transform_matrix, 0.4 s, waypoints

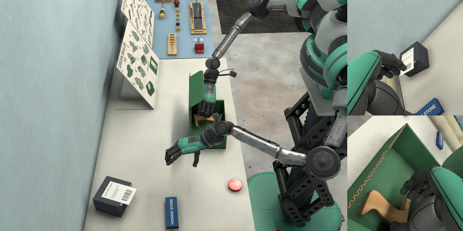R 442 -148 871, 19 0 -98, 4 100 0, 48, tips 15 12 124, 21 75 126, 4 75 125, -12 75 121, -28 91 109. L 564 247 992, 26 15 -95, -97 10 -24, 83, tips 15 2 124, 21 -96 125, 4 -96 125, -12 -96 121, -28 -97 106. Base. Camera 555 1148 2085, 3 -72 -69, -100 0 -4
right matrix: -0.982 0.041 0.187 0.442 0.041 0.999 -0.004 -0.148 -0.187 0.004 -0.982 0.871; gripper: 0.048; thumb: 0.015 0.012 0.124; index: 0.021 0.075 0.126; middle: 0.004 0.075 0.125; ring: -0.012 0.075 0.121; little: -0.028 0.091 0.109
left matrix: -0.056 -0.965 0.255 0.564 -0.984 0.098 0.152 0.247 -0.171 -0.243 -0.955 0.992; gripper: 0.083; thumb: 0.015 0.002 0.124; index: 0.021 -0.096 0.125; middle: 0.004 -0.096 0.125; ring: -0.012 -0.096 0.121; little: -0.028 -0.097 0.106
base: 0.000 0.000 0.000

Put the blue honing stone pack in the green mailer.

right matrix: -0.920 0.042 0.389 0.417 0.040 0.999 -0.011 -0.148 -0.389 0.006 -0.921 0.936; gripper: 0.058; thumb: 0.015 0.010 0.124; index: 0.021 0.083 0.126; middle: 0.004 0.083 0.126; ring: -0.012 0.083 0.122; little: -0.028 0.093 0.108
left matrix: 0.019 -0.999 0.043 0.604 -0.958 -0.006 0.285 0.317 -0.284 -0.047 -0.958 0.927; index: 0.021 -0.095 0.125; middle: 0.004 -0.095 0.125; ring: -0.012 -0.097 0.122; little: -0.028 -0.096 0.107
